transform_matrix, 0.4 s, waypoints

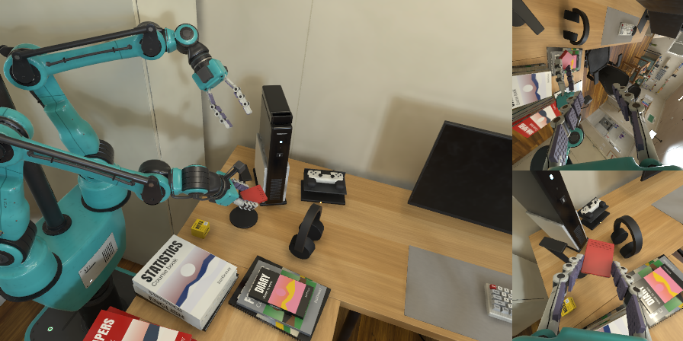R 561 211 276, 32 64 -70, 71 -65 -27, 54. L 492 282 507, 73 -32 -60, 68 36 64, 58. Camera 825 -543 1096, -23 71 -67, 94 34 5
right matrix: 0.624 0.715 0.315 0.561 0.416 -0.646 0.640 0.211 0.661 -0.268 -0.701 0.276; gripper: 0.054
left matrix: -0.016 0.682 0.731 0.492 0.877 0.360 -0.317 0.282 -0.480 0.636 -0.604 0.507; gripper: 0.058

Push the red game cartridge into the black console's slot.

right matrix: 0.354 0.930 -0.104 0.584 0.539 -0.112 0.835 0.176 0.764 -0.351 -0.541 0.366; gripper: 0.042
left matrix: 0.444 0.500 0.743 0.517 0.892 -0.166 -0.421 0.258 -0.087 0.850 -0.520 0.447; gripper: 0.045
